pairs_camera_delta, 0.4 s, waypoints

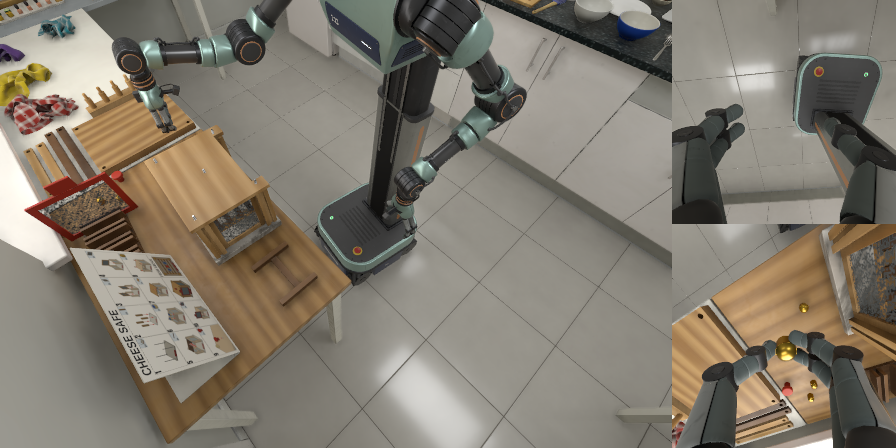R -543 -324 1065, 2 51 86, 29 82 -49, 13, tips 0 -16 145, 12 13 146, -12 16 147. L 220 -4 1164, 2 51 86, -56 -71 43, 90, tips 0 54 145, 12 -53 147, -12 -53 147. Base. Camera 1734, -2 -51 -86

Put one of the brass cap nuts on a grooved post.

R: position x=-9 y=+1 z=-36 rotation rx=-0.5 ry=-14.2 rz=-24.2 grip=-13 thumb thumb_x=+0 thumb_y=+10 thumb_z=-3 index index_x=+0 index_y=-5 index_z=-2 middle middle_x=+0 middle_y=-9 middle_z=-3 | L: position x=+0 y=+0 z=+0 grip=+1 thumb thumb_x=+0 thumb_y=+0 thumb_z=+1 index index_x=+0 index_y=+0 index_z=+0 middle middle_x=+0 middle_y=+0 middle_z=+0 | base forward=+0 left=+0 turn_left=+0.0
